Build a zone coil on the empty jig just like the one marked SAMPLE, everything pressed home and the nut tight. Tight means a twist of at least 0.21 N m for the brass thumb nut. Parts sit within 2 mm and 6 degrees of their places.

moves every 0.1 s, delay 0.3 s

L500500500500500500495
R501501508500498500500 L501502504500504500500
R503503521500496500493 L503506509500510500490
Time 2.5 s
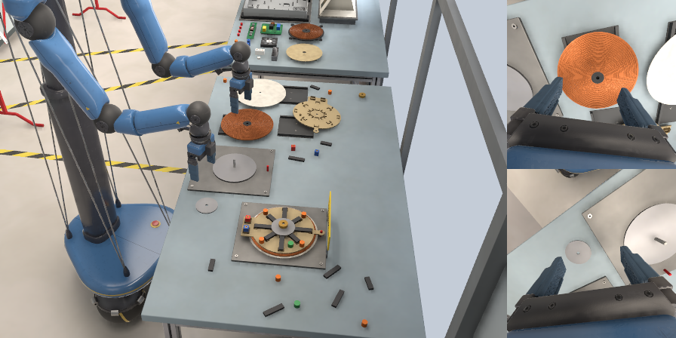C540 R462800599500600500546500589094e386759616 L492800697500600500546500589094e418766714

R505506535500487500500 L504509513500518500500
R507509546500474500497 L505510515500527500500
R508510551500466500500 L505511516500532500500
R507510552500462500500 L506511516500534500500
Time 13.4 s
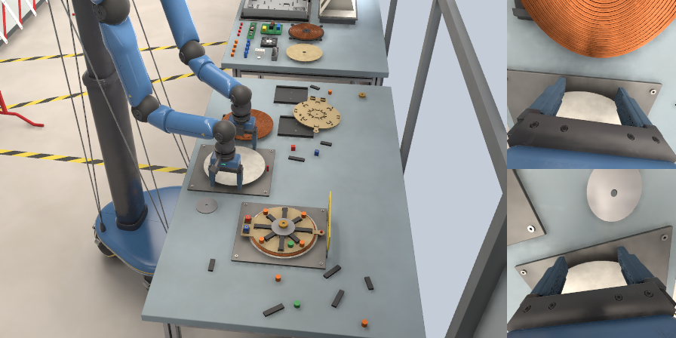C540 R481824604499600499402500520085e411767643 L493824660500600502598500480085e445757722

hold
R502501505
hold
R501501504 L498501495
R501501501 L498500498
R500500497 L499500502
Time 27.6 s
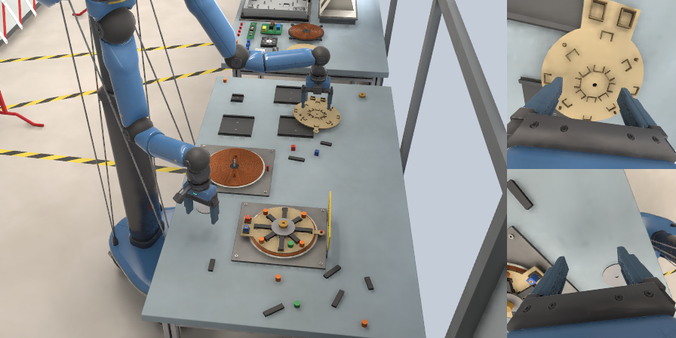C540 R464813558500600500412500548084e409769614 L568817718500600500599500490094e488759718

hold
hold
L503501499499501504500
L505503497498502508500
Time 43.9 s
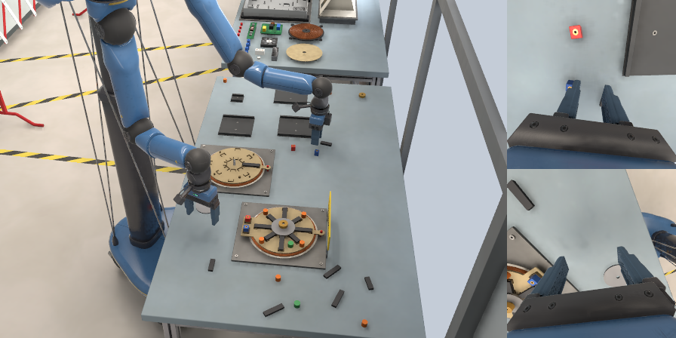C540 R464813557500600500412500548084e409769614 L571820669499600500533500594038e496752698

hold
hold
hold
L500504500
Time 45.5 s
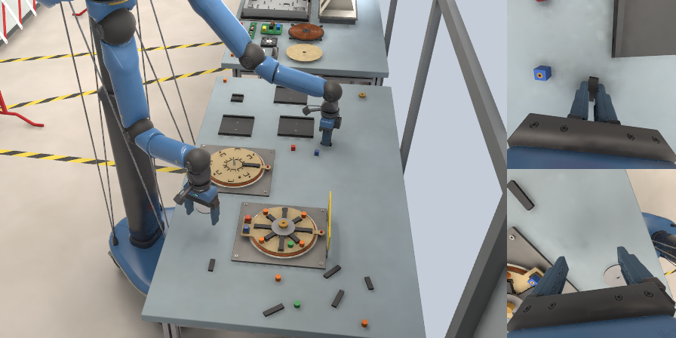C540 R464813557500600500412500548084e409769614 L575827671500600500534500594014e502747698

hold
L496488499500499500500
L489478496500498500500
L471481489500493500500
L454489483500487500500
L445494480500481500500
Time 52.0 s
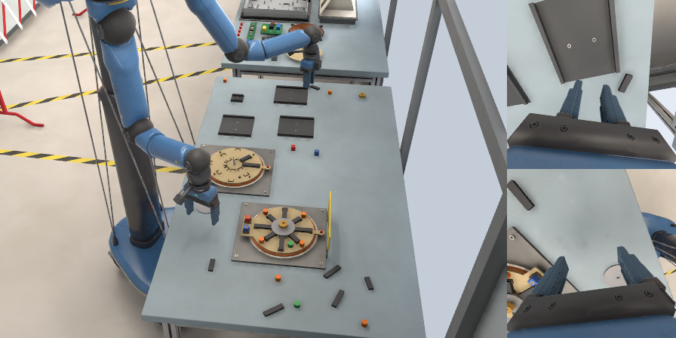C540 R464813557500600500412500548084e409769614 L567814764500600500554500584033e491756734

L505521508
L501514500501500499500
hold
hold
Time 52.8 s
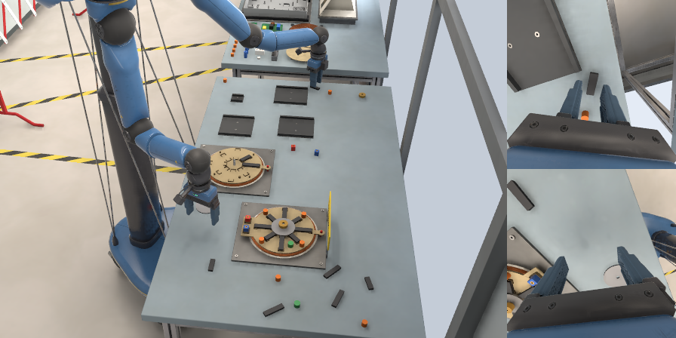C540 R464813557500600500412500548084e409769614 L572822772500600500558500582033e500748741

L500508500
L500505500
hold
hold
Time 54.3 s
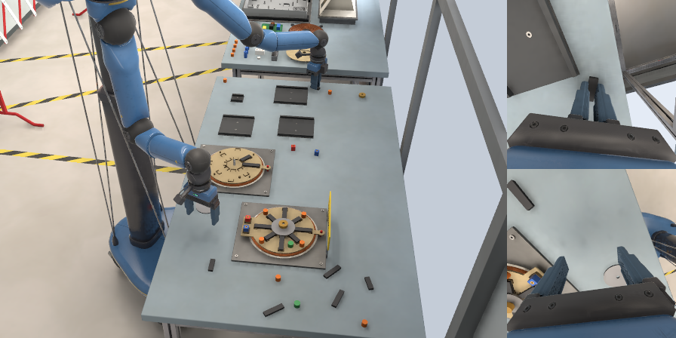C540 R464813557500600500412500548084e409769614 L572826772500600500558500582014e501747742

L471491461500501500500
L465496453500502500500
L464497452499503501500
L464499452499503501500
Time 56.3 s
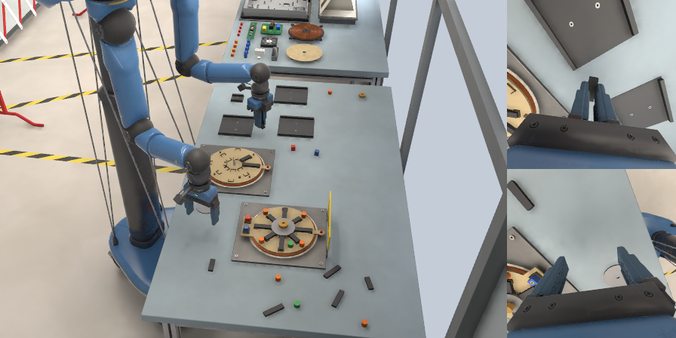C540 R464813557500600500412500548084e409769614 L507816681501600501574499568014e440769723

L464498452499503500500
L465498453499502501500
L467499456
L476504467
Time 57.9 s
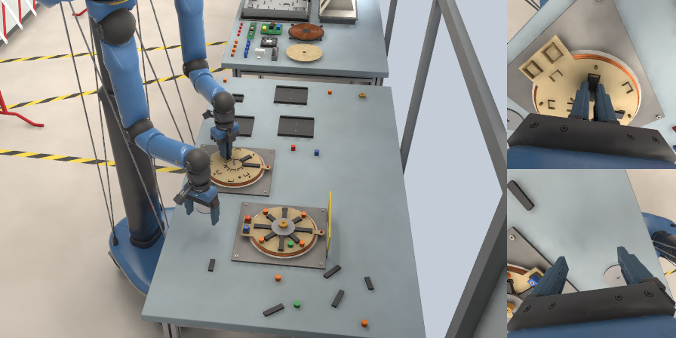C540 R464813557500600500412500548084e409769614 L479819642500600500579500562014e448769716

L500501500
hold
hold
L500500500
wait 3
L500500500500500500511
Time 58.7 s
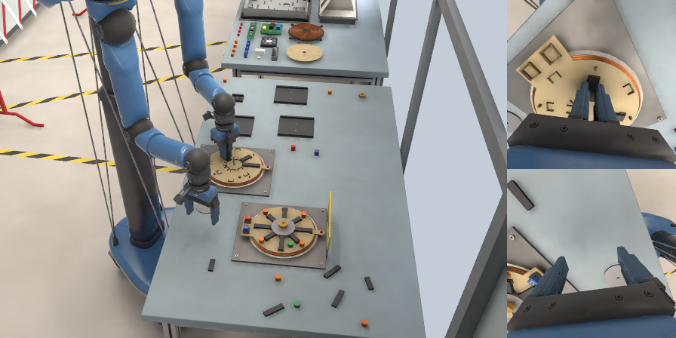C540 R464813557500600500412500548084e409769614 L479820642500600500579500562014e448769716

hold
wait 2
L500500500
hold
hold
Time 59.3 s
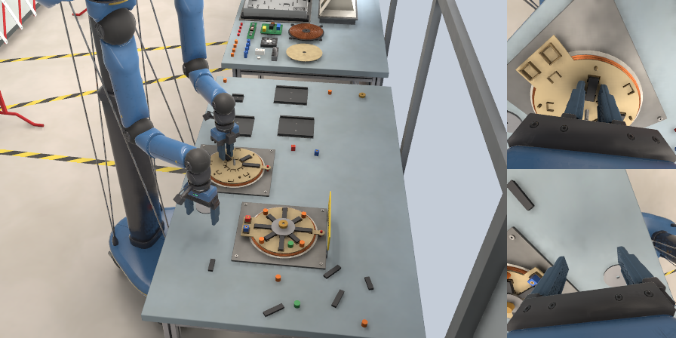C540 R464813557500600500412500548084e409769614 L479820642500600500579500562025e448769716

R502501491500499500485 L501489502
R504503480500497500460 L503480507500499500500
R507505468500492500460 L509483522500494500500
R510507459500487500460 L516491538500488500500
R511508455500484500460 L519496547500481500500
R510508454499484500471 L520499550501476500500
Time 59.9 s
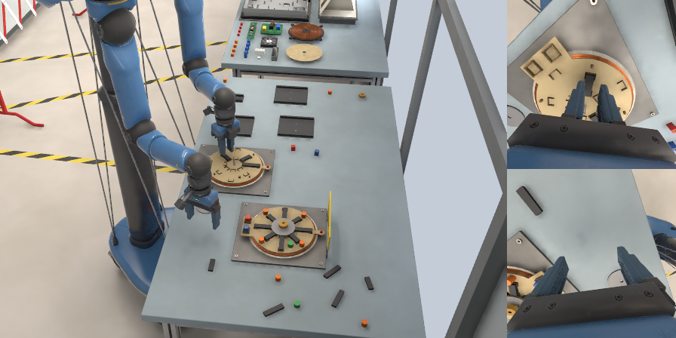C540 R466815549500600500410500543080e414768608 L481814647500600500576500565025e447769718

R510508455499485500500 L520500551501473500500
R509509459499487500500 L520500550501473499500
R506510470499492500500 L521500550501473499500
R504510482 L521500550501473499500
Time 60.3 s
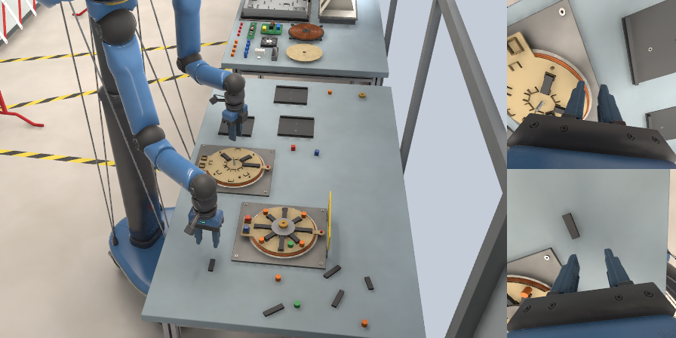C540 R471818529500600501402500520044e423763593 L489813668499600500550501586025e438768728

R502506492500499499500 L521500551500473499500
L520501551500474500500
R500500501499500500500 L520501549501478500500
R500500501 L519502546502484500500
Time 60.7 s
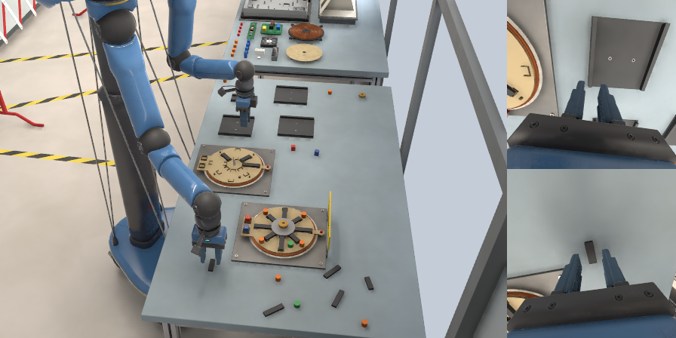C540 R473822520500600501401500513037e427759585 L499813693500600499507501600025e428767728

L514506533501491499500
L508511518501496499500
L503508508
hold
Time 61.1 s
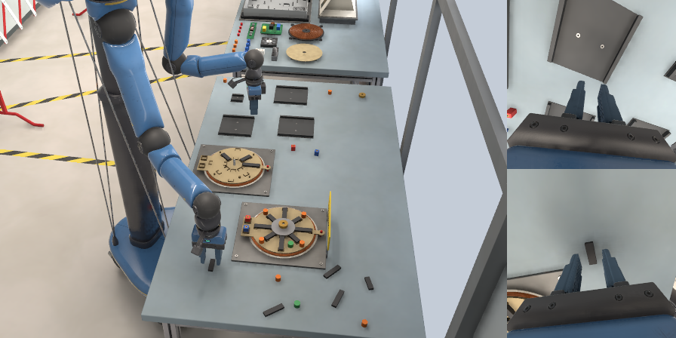C540 R473822520500600500401500513037e427760586 L505814709500600499487501599025e427767721

hold
L500500500
R500500500
R500504499
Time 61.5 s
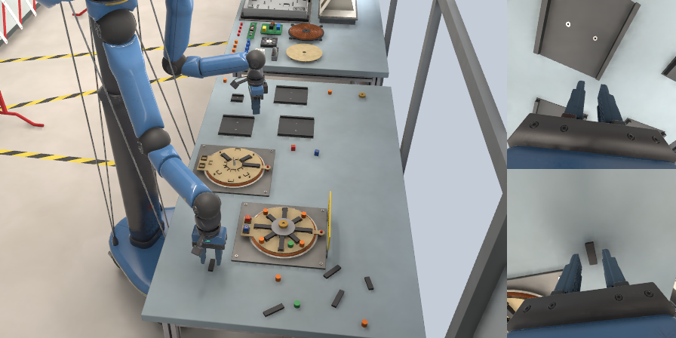C540 R473822520500600500401500513037e427760586 L506816711500600500486500599025e427767721

R500508499
R500509499
R500508499
R500504500
hold
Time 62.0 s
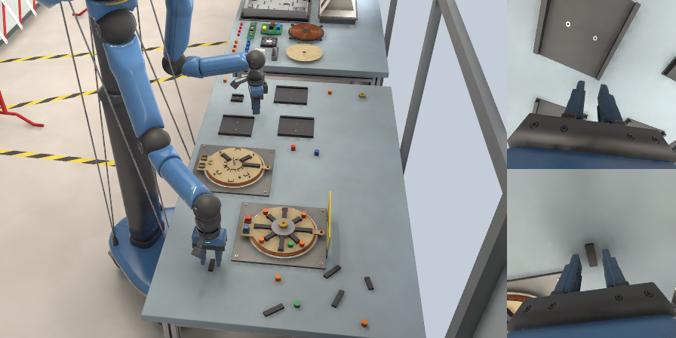C540 R473825520500600500401500513037e428759585 L506817711500600500486500599025e427767721

R500500501500500500463
hold
hold
hold
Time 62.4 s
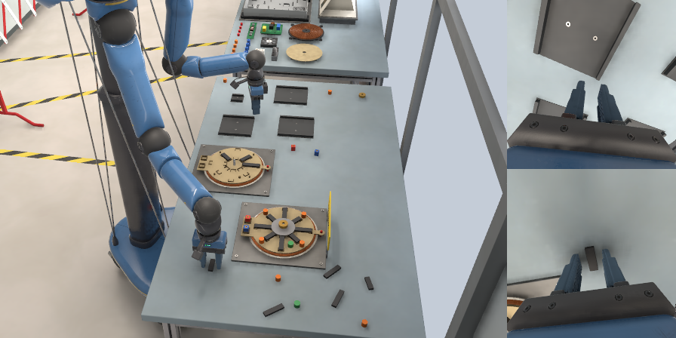C540 R473827519500600500401500513037e428759585 L506817711500600500486500599025e427767721

hold
hold
hold
hold
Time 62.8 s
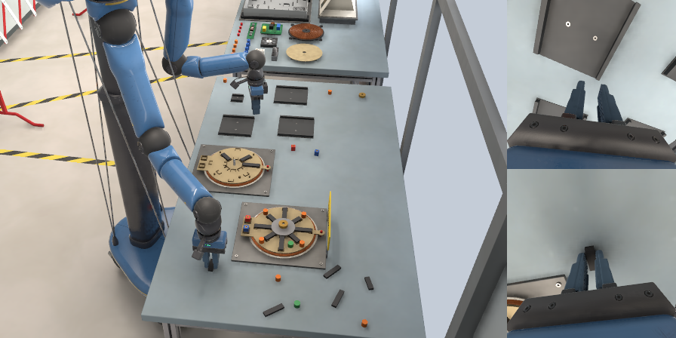C540 R473827519500600500401500513014e428759585 L506817711500600500486500599025e427767721

R500489504
R500479511500501500500
R501482529500503500500
R502491546500506500500
R503495555500510500500
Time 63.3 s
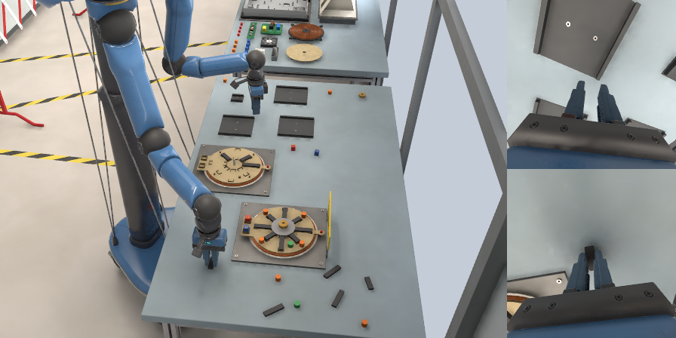C540 R473822522500600500401500513014e427760587 L506817710500600500486500599025e427767721

R503496558501513500500
R503497558501514500500
R502498557501514500500
R502498557501514500500
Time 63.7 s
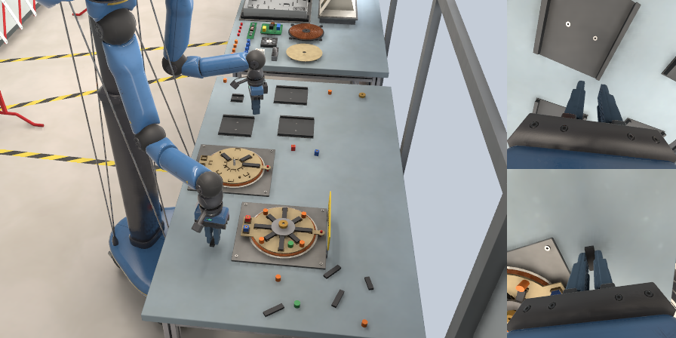C540 R474819544500600499404500527014e419766603 L506817711500600500486500599025e427767721

R503497557501515500500 L500500500
R503497557501515500500
R503497558501514500500
R503497558501515500500
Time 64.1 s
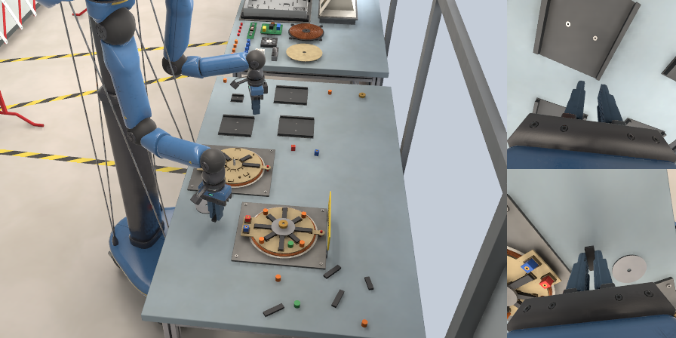C540 R475817569500600499412500547014e410769615 L506817711500600500486500599025e427767721

R503497557501515500500
R502497557501514500500
R502497557501513500500
R503497556501511500500
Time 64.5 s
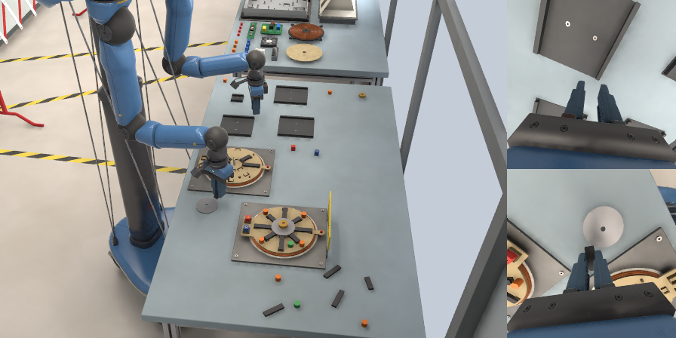C540 R476816594500600499424501565014e401769620 L506817711500600500486500599025e427767721

R502498552501508500500
R502504539
R501509524501502500500
R501507511
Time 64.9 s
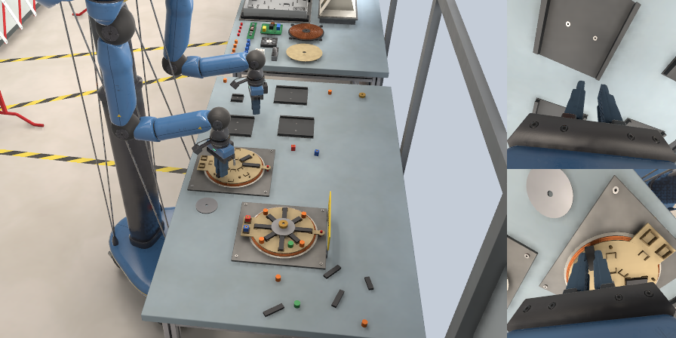C540 R477815620500600499436501577014e398769619 L506817711500600500486500599025e427767721

hold
hold
hold
R499502500
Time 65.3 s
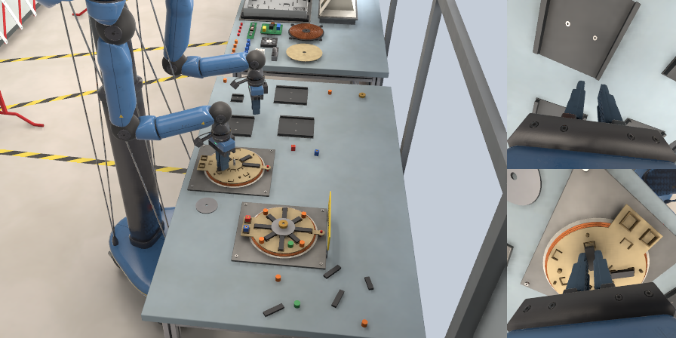C540 R477817624500600500437500578014e398769619 L506817711500600500486500599025e427767721

R499504500500499500500
R499505500
R500505500
R500504500
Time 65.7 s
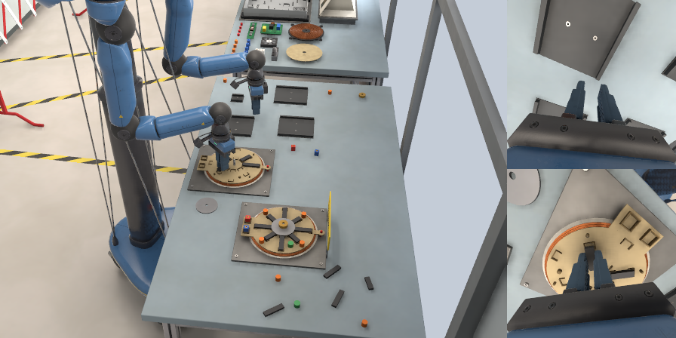C540 R477818624500600500437500577014e397769619 L506817711500600500486500599025e427767721

R500503500
hold
hold
R500501500500500500511
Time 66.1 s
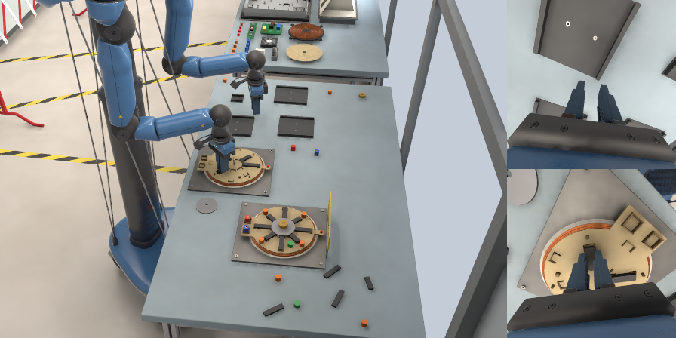C540 R477820624500600500437500577014e397769619 L506817711500600500486500599025e427767721

R500500500
hold
hold
hold
hold
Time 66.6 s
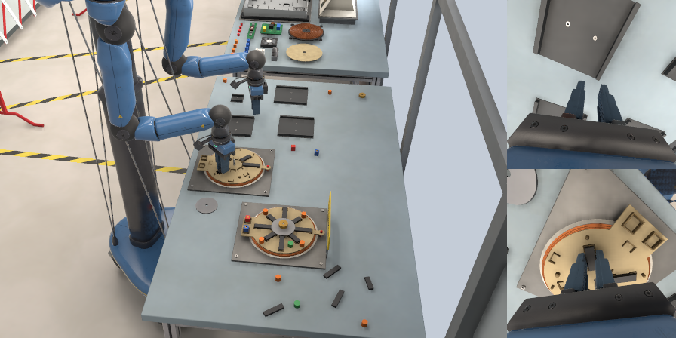C540 R477820624500600500437500577025e397769619 L506817711500600500486500599025e427767721

R499487497500500498504
R497476491500500495516
R492478474499499488500
R486484456497499483512
R480488447495499489500
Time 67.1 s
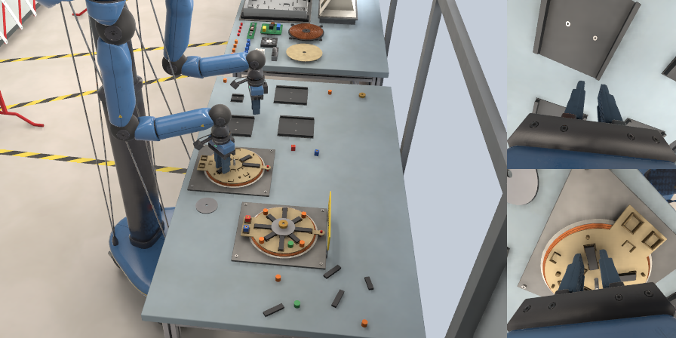C540 R476815622504600500436502577041e395769619 L506817711500600500486500599025e427767721

R477490445494499497513
R477491444494498501500
R478492444494498502512
R478492444494498503500
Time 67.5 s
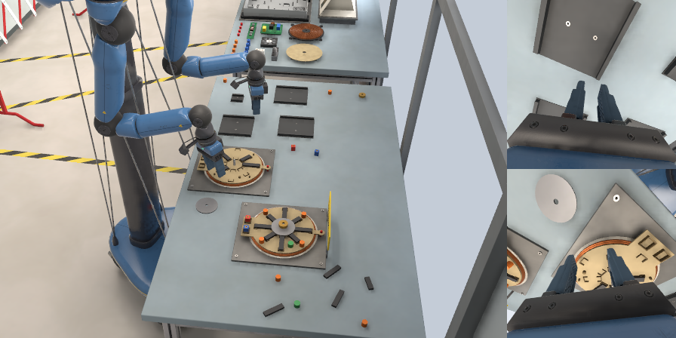C540 R468809601519598495436516575066e382766625 L506816711500600500486500599025e427767721

R477491444494498504500
R475491443495497504500
R475491443496497504500
R475491444496498504500
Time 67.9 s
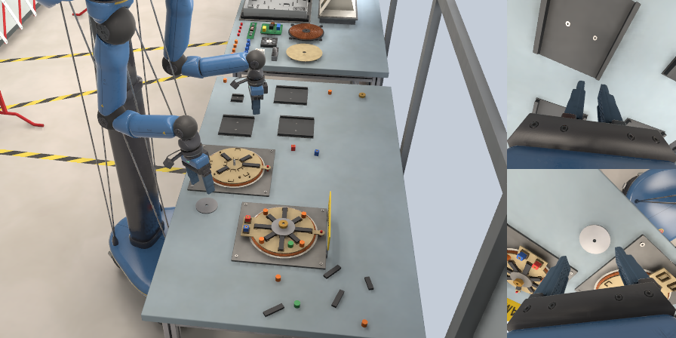C540 R460806580517598489434519572078e389767632 L506817711500600500486500599025e427767721

R476491444496498504500
R477491444497498505500
R477491444497498505500
R476491444498498504500
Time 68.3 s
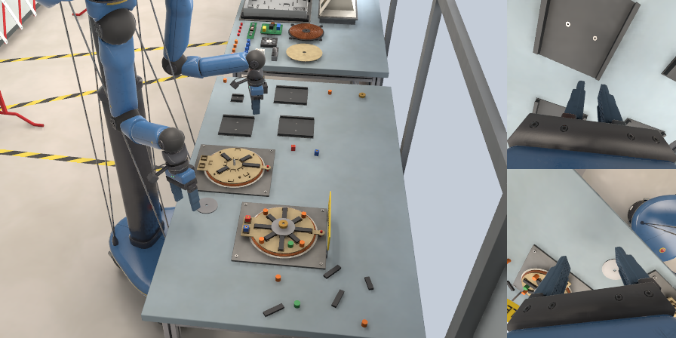C540 R450802555513598485430520568078e400769625 L506817711500600500486500599025e427767721

R475491444498497503500
R476491444498497503500
R476491445500498504500
R476491449509499505500
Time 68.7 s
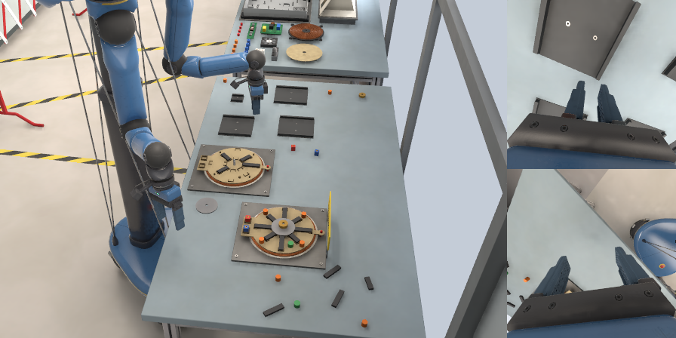C540 R440798531508598482426518565078e408768609 L506817711500600500486500599025e427767721

R478492454516499505500
R484499465513499504500
R489505478506500502500
R495504491
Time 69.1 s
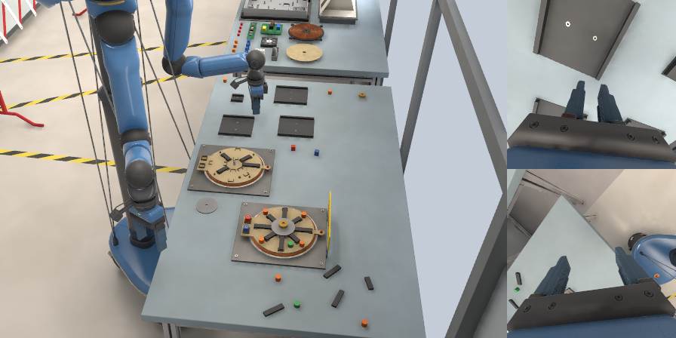C540 R430794508503600491423508564078e412761583 L506817711500600500486500599025e427767721

R499500499
hold
hold
hold
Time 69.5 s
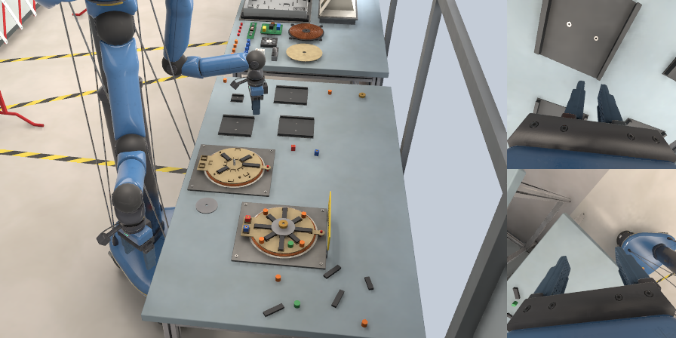C540 R426796500500600500423500564078e412758576 L506817710500600500486500599025e427767721

B499498503
B498495507
B497491512
B496487517
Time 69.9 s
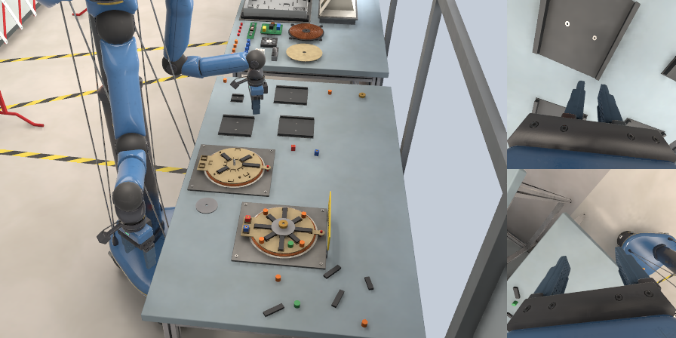C540 R426796500500600500423500564078e412758576 L506817711500600500486500599025e427767721

B494483523
B492479527
B492476531
B491473536
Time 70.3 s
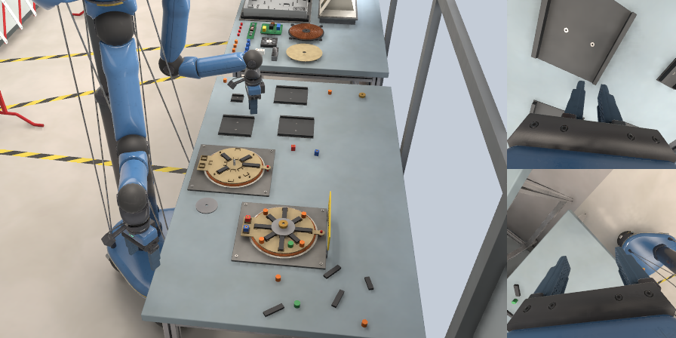C540 R431795498500600500420500560078e413758572 L501817712500600500482500598025e421767717

B490470541
R500500499 B489467544
B488464548
B487462551
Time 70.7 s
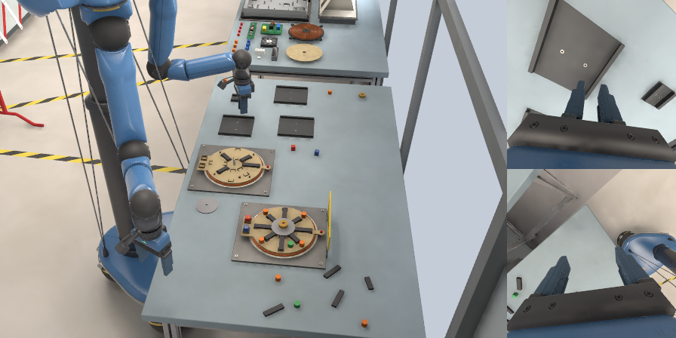C540 R443796491500600500414500550078e417758564 L488817712500600500470500596025e408767709

B487460554
B487458556
B486456558
B486455560
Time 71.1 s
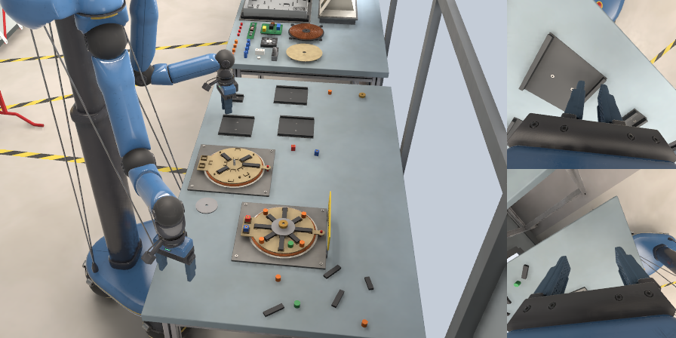C540 R460795485500600500407500536078e423758553 L470817711500600500456500590025e392767695

B486454561
B486453562
B485452563
B485453563
